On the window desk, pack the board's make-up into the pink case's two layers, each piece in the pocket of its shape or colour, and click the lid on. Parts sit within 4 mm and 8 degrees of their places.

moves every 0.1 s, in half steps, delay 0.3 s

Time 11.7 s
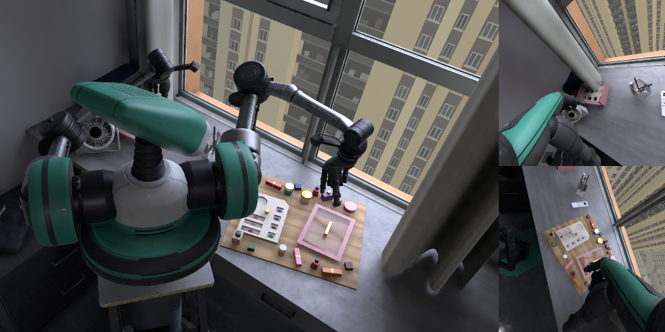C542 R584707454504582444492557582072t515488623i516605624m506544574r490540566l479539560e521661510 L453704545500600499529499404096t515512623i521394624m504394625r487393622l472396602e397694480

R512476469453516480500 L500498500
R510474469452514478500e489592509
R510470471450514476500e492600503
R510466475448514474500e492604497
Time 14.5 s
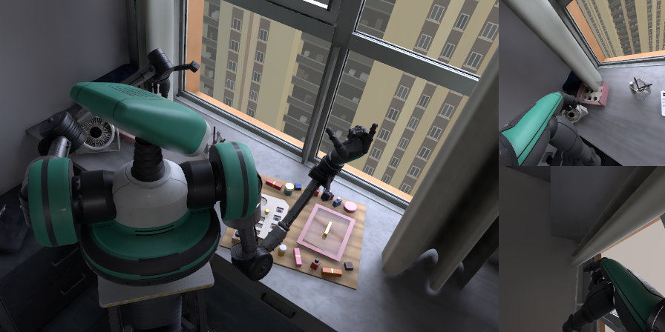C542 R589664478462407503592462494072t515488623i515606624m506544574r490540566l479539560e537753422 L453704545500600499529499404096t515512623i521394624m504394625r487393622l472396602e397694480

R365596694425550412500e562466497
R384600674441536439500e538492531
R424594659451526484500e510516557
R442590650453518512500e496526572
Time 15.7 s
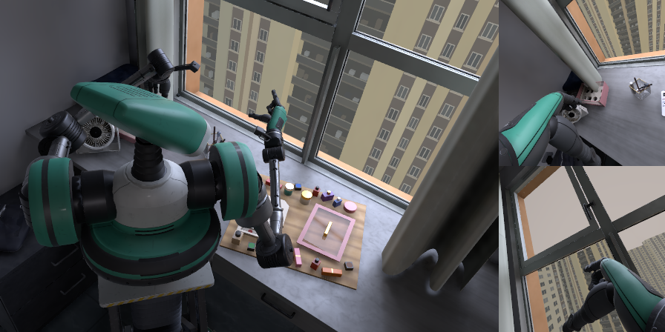C542 R532718572450522584561440552072t515488623i515606624m506544574r490540566l479539560e549752442 L453704545500600499529499404096t515512623i521394624m504394625r487393622l472396602e397694480

R371568504456474467500e491492565
R382562493461472465500e491490563
R393558482463472463500e491488560
R414554473465472461500e496486554
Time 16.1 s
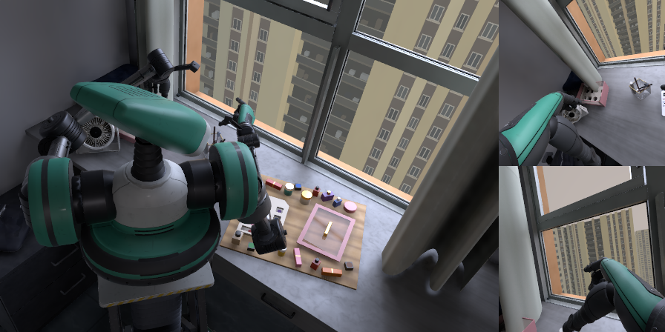C542 R504735577445556562542454578072t515488623i515606624m506544574r490540566l479539560e546751455 L453704545500600499529499404096t515512623i521394624m504394625r487393622l472396602e397694480

R474540476469480459500e507482541
R537524483473492462500e522480528
R577510488477498464500e531478518
R581504486478500468500e531478512
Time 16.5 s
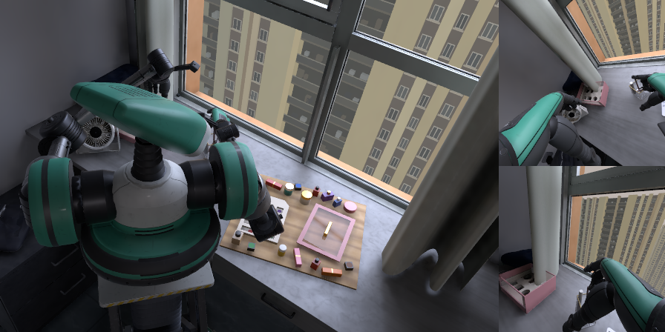C542 R485748572455582535515468594072t515488623i515606624m506544574r490540566l479539560e545749465 L453704545500600499529499404096t515512623i521394624m504394625r487393622l472396602e397694480

R573502484480500472500e527480510
R566498481482500475500e525480510
R558496480482498477500e523484510
R552494482484498479500e519484510
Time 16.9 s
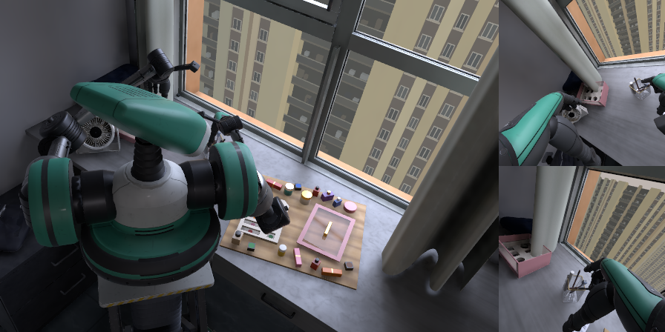C542 R500752569475595521508481598072t515488623i515606624m506544574r490540566l479539560e551745468 L453704545500600499529499404096t515512623i521394624m504394625r487393622l472396602e397694480

R545494483485498483500e515486509
R539492483487498485500e513486507
R533492485489498487500e512488507
R525494488491498489500e510490505
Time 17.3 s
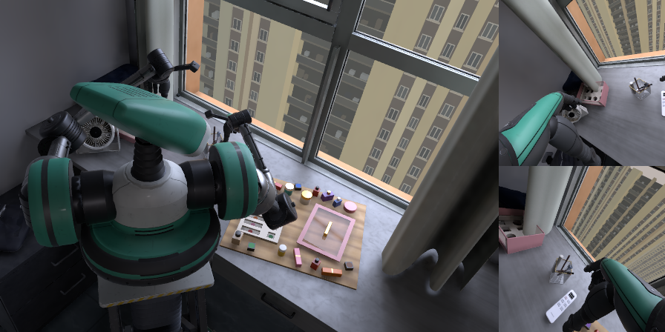C542 R512752565490599509504491600072t515488623i515606624m506544574r490540566l479539560e555742469 L453704545500600499529499404096t515512623i521394624m504394625r487393622l472396602e396694480

R519496491492498493500e506492504
R513496493494500496500
R506496496
R502498498
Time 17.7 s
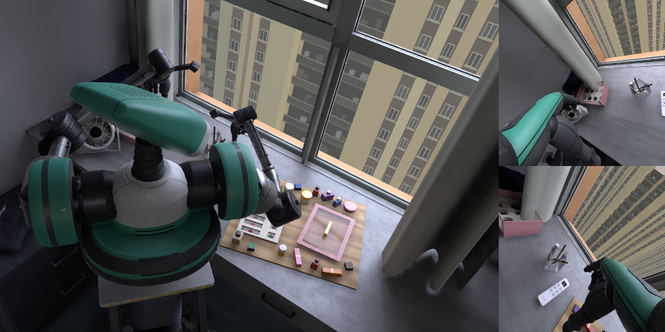C542 R519751562498600502502498600072t515488623i515606624m506544574r490540566l479539560e557740470 L453704545500600499529499404096t515512623i521394624m504394625r487393622l472396602e397694480

hold
hold
hold
B501501500
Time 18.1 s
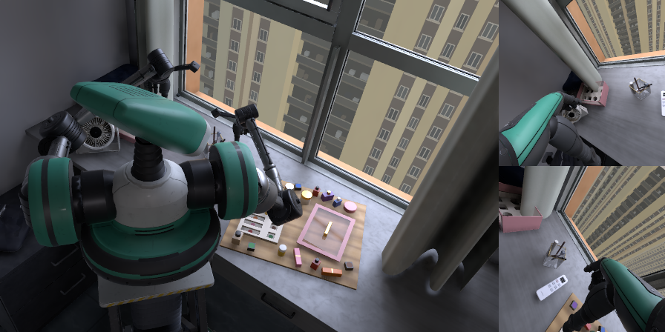C542 R520750561500600500503500600072t515488623i515606624m506544574r490540566l479539560e557739470 L453704545500600499529499404096t515512623i521394624m504394625r487393622l472396602e396694480

B505504500
B512510500
B520517501
B528524501
B534528501
B538532501
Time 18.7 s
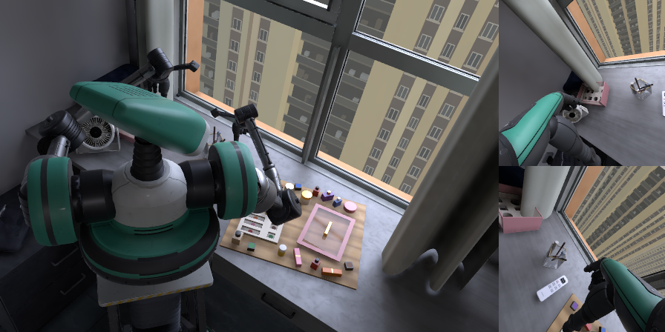C542 R518750562499600500503500600072t515488623i515606624m506544574r490540566l479539560e553739473 L451703546499600500529500404096t515512623i521394624m504394625r487393622l472396602e392694483

B539533502
B540534502
B538532502
B535530501
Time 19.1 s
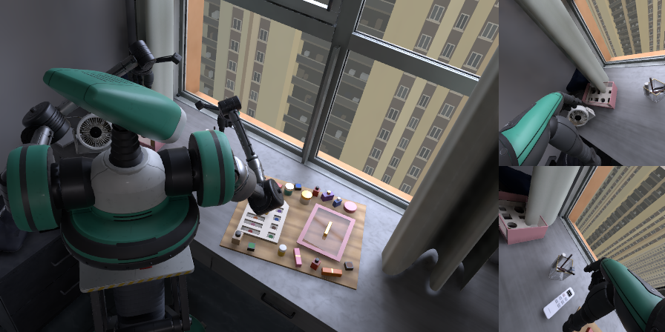C542 R501750573500600500502500600072t515488623i515606624m506544574r490540566l479539560e536739484 L434704557500600499530499405096t515512623i521394624m504394625r487393622l472396602e376694493

B530525501
B524520501
B516513501
B507507500
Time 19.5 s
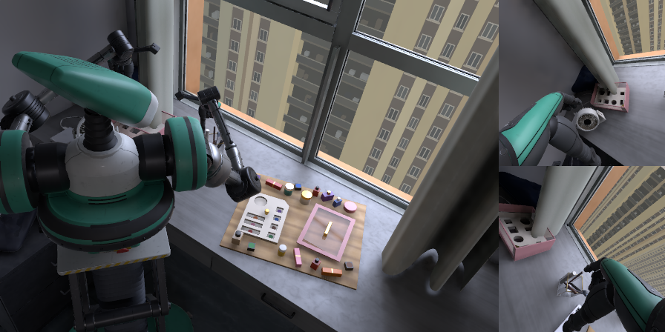C542 R484750584500600500502500600072t515488623i515606624m506544574r490540566l479539560e521739494 L417704568500600499530499405096t515512623i521394624m504394625r487393622l472396602e360694503

hold
hold
hold
hold
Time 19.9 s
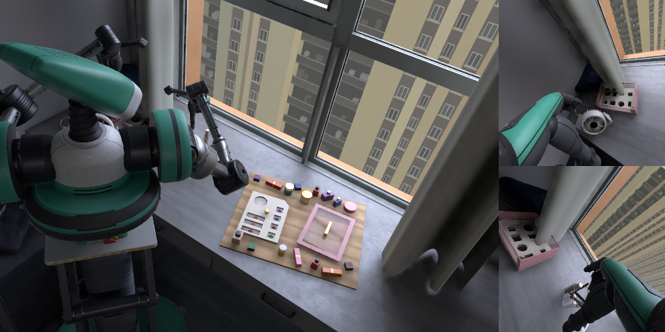C542 R477750588500600500502500600072t515488623i515606624m506544574r490540566l479539560e516739497 L410704572500600499530499405096t515512623i521394624m504394625r487393622l472396602e355694506

hold
R491496507500494500500t500505501i500496501 L488484497e488484499
R487490511500486500500t500510501i500490501 L479466488e470466496
R479492518500476500500t500512501i500489501 L458456475500498500500e449450490
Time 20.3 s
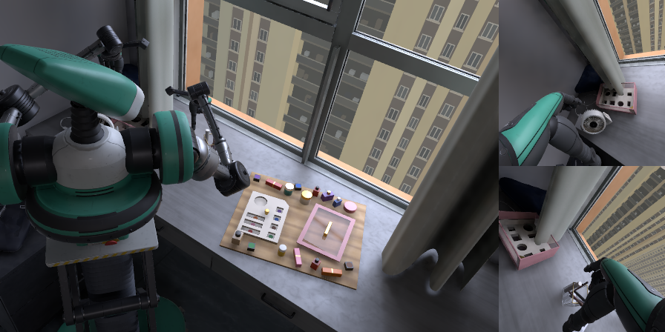C542 R478750588500600500502500600072t515488623i515606624m506544574r490540566l479539560e516739497 L411704571500600499530499405096t515512623i521394624m504394625r487393622l472396602e355694506

R468500526500470500500t500513500i500487500 L435458465500496500500e425444478
R459508531500464500500t500512500i500487500 L413464457500494500500e405440463
R457510535500462500500t500513500i500487500 L403470454500494500500e400442450
R459514535500460500500t500514500i500487500e490494519 L399476452498494500500e400444438
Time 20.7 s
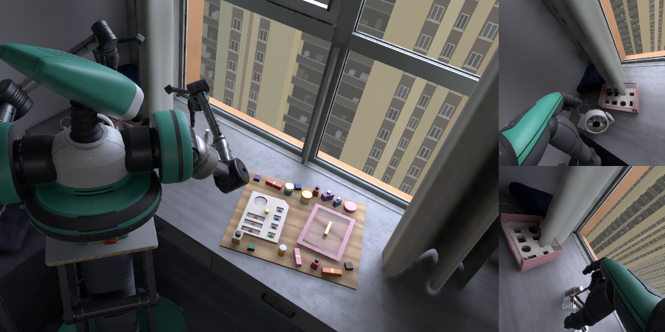C542 R475749590500600500490500599055t515499624i516594625m506544574r490540566l479539560e515738501 L405698568500600500531500405096t515512623i521394624m504394625r487393622l472396602e346686504

R459516535502460500500t500512500i500487500e480490531 L402478450498494500500e407448429
R459520535502462500500t500510500i500495500 L404482448e415470427
R459522535500462502500t500503500i500496500 L404486448498496500500e423496428
R459526535500460502500t500502500i500497500 L400488450498494500500e431510428
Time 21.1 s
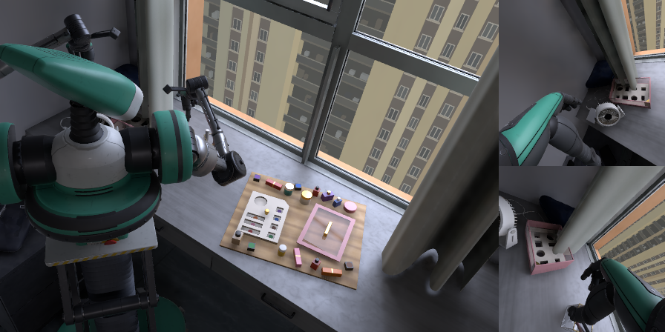C542 R466752597500600500464501593030t515515624i516578625m506544574r490540566l479539560e512735507 L386692559500600500535500406096t515512623i521394624m504394625r487393622l472396602e326675492

R459528535500460500500t500499500i500499500 L399492452498494500500e436510423
R459530535502460500500t500507499i500493499m500500499r500501499l500500499 L401494452498494500500
R459534535502460500500t500502500i499499500m500500501r500501500 L402496450500494500500
R459540535502462502500t500505499i500496499m501500500 L402498450500494500500
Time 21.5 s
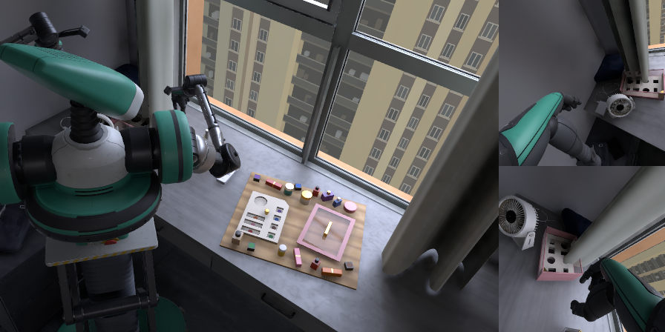C542 R458757604500600499440501580021t515521624i516572625m506544574r490540566l479539560e505733515 L367689549500600500538500408096t515512623i521394624m504394625r487393622l472396602e312675477

R459546535500462500500t500499500i500502500m500500501 L402500450500494500500
R461554533500464500500 L402504450498494502500
R468562530502468500500 L403506452
R479558518502478500500 L409512455498496500500
